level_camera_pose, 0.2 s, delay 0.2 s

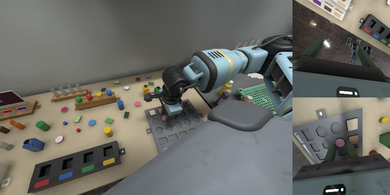R 87 442 265, -2 100 1, -30 -1 95, 35. L -422 282 -99, 0 100 0, 85 0 53, 110. Base. Head -32 50. Camera 1260, 0 77 64, 100 0 0
R522610316498600501470499595035 L394571225500600500585500553110 B500500500 E500500

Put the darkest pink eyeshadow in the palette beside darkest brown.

R524598331498600501473499596035
